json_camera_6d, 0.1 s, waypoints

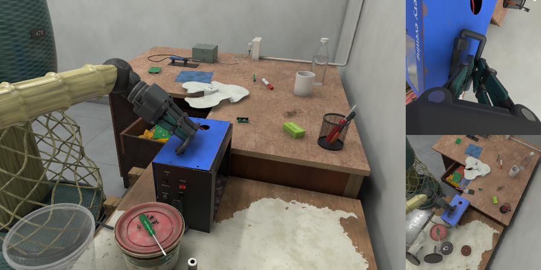R -38 -9 789, 78 61 9, 55 -63 -54, 11. Camera 639, 2 -86 -50
{"arm": {"position": [-0.038, -0.009, 0.789], "rotation": [0.276, -0.476, 0.835, 0.555, -0.630, -0.543], "gripper": 0.011}}

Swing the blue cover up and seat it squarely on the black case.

{"arm": {"position": [-0.027, -0.006, 0.787], "rotation": [0.277, -0.482, 0.831, 0.602, -0.587, -0.541], "gripper": 0.000}}
